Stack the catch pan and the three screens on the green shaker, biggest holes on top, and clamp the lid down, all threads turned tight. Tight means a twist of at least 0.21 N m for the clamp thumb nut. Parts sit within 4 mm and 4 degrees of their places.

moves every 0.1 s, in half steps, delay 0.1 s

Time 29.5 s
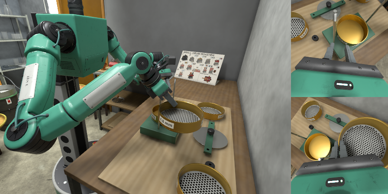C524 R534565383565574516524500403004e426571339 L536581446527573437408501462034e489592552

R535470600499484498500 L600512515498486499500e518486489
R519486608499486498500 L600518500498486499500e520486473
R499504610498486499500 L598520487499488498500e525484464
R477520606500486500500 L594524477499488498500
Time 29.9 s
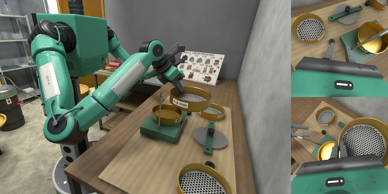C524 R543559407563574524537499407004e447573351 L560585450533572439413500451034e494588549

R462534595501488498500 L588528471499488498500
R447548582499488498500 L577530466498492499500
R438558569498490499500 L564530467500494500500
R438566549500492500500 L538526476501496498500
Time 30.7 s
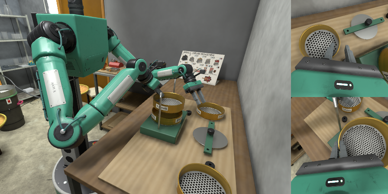C524 R525581433559574533549499413004e435586357 L583595440539572442417500444034e500583537

hold
L498498501
hold
hold
R498504499
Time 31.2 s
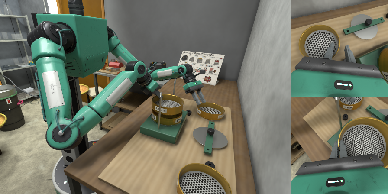C524 R524582433559574532549499413004e435586357 L583595440539572442417500444034e500583537

R498512499
R498514499
R498512501
R498510501
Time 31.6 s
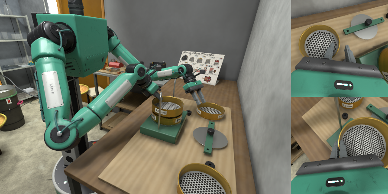C524 R525585433559574532549499413004e433587357 L583595440539572442417500444034e500583537

R498510501
R498508501
R498504501
R498500501
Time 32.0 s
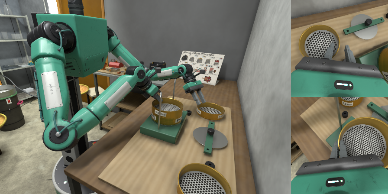C524 R525587433559574532549499413004e432588357 L583595440539572442417500444034e500583537

R498498501
hold
hold
R498498501500500500529
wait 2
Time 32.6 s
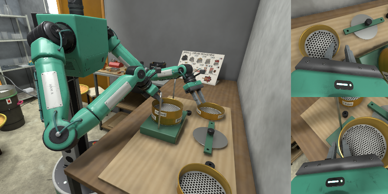C524 R524587433559574533549499413029e432588357 L583595440539572442417500444034e500583537

hold
R498496501
R496484499
R494468492
R497446480498502499500
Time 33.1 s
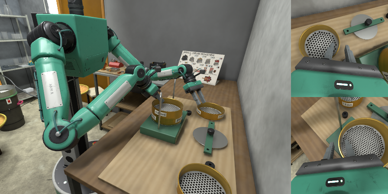C524 R524585432559574532549499413033e432587357 L583595440539572442417500444034e500583537

R503428470500506500500
R509418455501510498500
R515418442501512498500
R519428428500514500500
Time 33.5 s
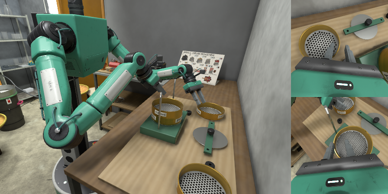C524 R526568422562573528543499410033e438579351 L583595440539572442417500444034e500583537

R522440417500518500500
R525454407501520498500
R522470402501520498500
R521488398501520498500
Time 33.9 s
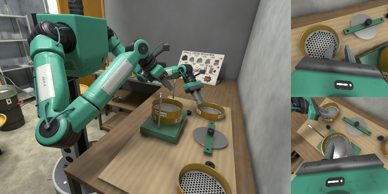C524 R531558402565573520530499405033e436572344 L583595440539572442417500444034e500583537

R521500398501520498500e466492480
R519514399501520498500
R518526401500522500500
R517536407500522500500
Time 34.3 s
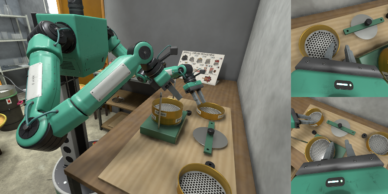C524 R535560382568572512517500402033e430571340 L583595440539572442417500444034e500583537

R516546409501520498500
R515554413499518498500
R513562418499518498500
R516568425499516498500
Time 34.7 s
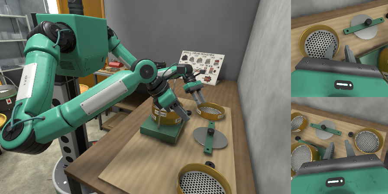C524 R540571362569572502503500400033e421571338 L583595440539572442417500444034e500583537

R518572432500514500500
R518574445500512500500
R516570461498510499500
R513552477498506499500
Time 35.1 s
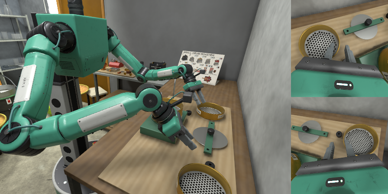C524 R544587348570572496493501400033e417574339 L583595440539572442417500444034e500583537

R511534491
R504514499501502498500
R499502502
hold
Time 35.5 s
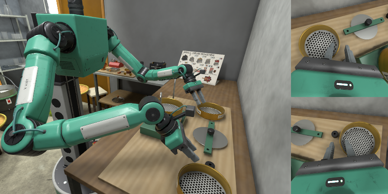C524 R546594345570571494491501400033e417577341 L583595440539572442417500444034e500583537

hold
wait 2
R501496504
hold
hold
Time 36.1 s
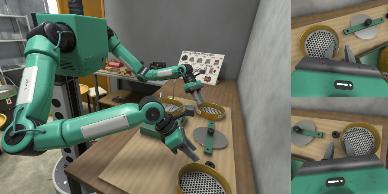C524 R546594346570571494491501400033e417577341 L583595440539572442417500444034e500583537

hold
R502504501
R506514502
R512528501498500501500
R516540501
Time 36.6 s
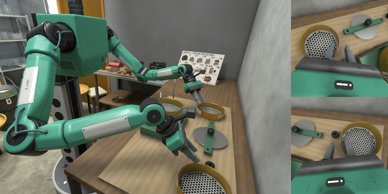C524 R548597345570572493491500400033e419578343 L583595440539572442417500444034e500583537

R516544501
R516542501
R512530501
R508518500
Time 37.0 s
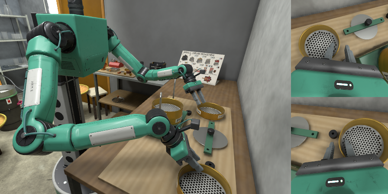C524 R552606345569572493491500400033e421580345 L583595440539572442417500444034e500583537

R502508501
hold
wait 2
R499496502500500500466
hold
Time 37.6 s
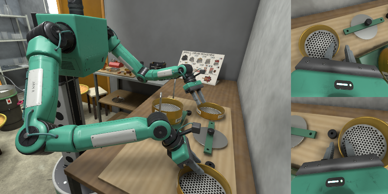C524 R552608345569572493491500400033e421581346 L583595440539572442417500444034e500583537

hold
hold
hold
hold
hold
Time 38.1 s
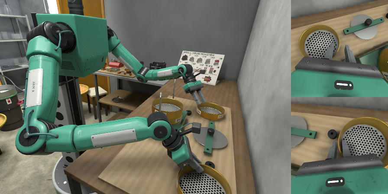C524 R552608345569572493491500400006e422581346 L583595440539572442417500444034e500583537

hold
R499488504
R499474504
R503450511
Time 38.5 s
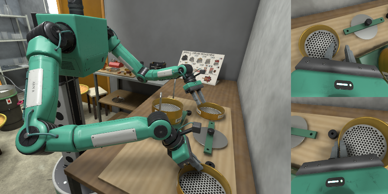C524 R553607345569572494491500400005e422581346 L583595440539572442417500444034e500583537

R509428526498496499500
R518414545498494499500e539488503
R522414561498490499500e549490510
R524420574498488499500
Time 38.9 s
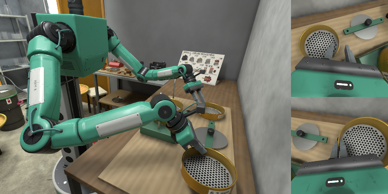C524 R556590354570572497495500400005e429578346 L583595440539572442417500444034e500583537

R522426581498486499500
R517432590498484499500
R510438593499484498500
R504444599499482498500
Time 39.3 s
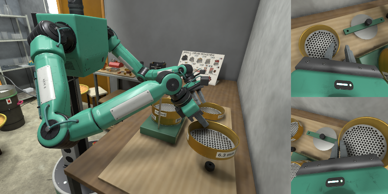C524 R560577370570572503504500400005e437576348 L583595440539572442417500444034e500583537

R498450599498482499500
R491456604498482499500
R480462605498482499500
R469470606500480500500
